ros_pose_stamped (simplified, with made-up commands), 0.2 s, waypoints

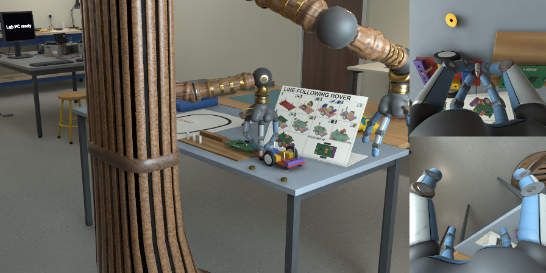R 514 -631 968, 0 0 -100, 0 100 0, 195, tips 0 -110 179, 109 0 179, 0 109 179, -109 0 179. L 475 -52 848, 0 0 -100, -71 70 0, 26, tips 0 23 179, 23 0 179, 0 -23 179, -23 0 179. Base. Camera -1030 -1512 1467, 61 74 -27, 77 -64 -1
right_pose: {position: {x: 0.5137, y: -0.6306, z: 0.9677}, orientation: {x: 0.000, y: -1.000, z: -0.001, w: 0.001}}
right_gripper: {position: 0.1954}
right_thumb: {thumb_x: 0.0000, thumb_y: -0.1096, thumb_z: 0.1789}
right_index: {index_x: 0.1094, index_y: 0.0000, index_z: 0.1790}
right_middle: {middle_x: 0.0000, middle_y: 0.1094, middle_z: 0.1790}
right_ring: {ring_x: -0.1094, ring_y: 0.0000, ring_z: 0.1790}
left_pose: {position: {x: 0.4751, y: -0.0523, z: 0.8481}, orientation: {x: -0.385, y: 0.923, z: 0.000, w: 0.002}}
left_gripper: {position: 0.0263}
left_thumb: {thumb_x: 0.0000, thumb_y: 0.0229, thumb_z: 0.1788}
left_index: {index_x: 0.0233, index_y: 0.0004, index_z: 0.1790}
left_middle: {middle_x: 0.0002, middle_y: -0.0230, middle_z: 0.1788}
left_ring: {ring_x: -0.0227, ring_y: -0.0002, ring_z: 0.1785}
base: {forward: 0.0000, left: 0.0000, turn_left: 0.000}

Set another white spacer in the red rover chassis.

right_pose: {position: {x: 0.5137, y: -0.6306, z: 0.9677}, orientation: {x: 0.000, y: -1.000, z: -0.001, w: 0.000}}
left_pose: {position: {x: 0.4753, y: -0.0526, z: 0.8494}, orientation: {x: -0.385, y: 0.923, z: 0.000, w: 0.002}}
left_gripper: {position: 0.0265}
left_thumb: {thumb_x: 0.0000, thumb_y: 0.0230, thumb_z: 0.1788}
left_index: {index_x: 0.0234, index_y: 0.0004, index_z: 0.1790}
left_middle: {middle_x: 0.0002, middle_y: -0.0232, middle_z: 0.1788}
left_ring: {ring_x: -0.0229, ring_y: -0.0002, ring_z: 0.1785}
base: {forward: 0.0001, left: 0.0000, turn_left: 0.000}
